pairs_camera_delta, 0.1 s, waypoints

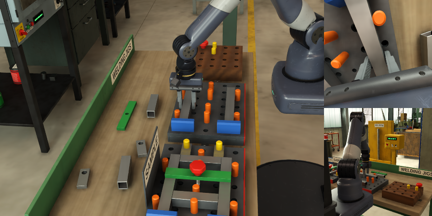R 90 -11 1463, 7 84 54, -98 -4 18, 35. Base. Camera 842, -6 -84 -54

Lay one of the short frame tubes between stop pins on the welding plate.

position x=-7 y=-28 z=-13 rotation rx=+0.0 ry=-0.3 rz=-0.4 grip=+11 | base forward=+0 left=+0 turn_left=+0.0
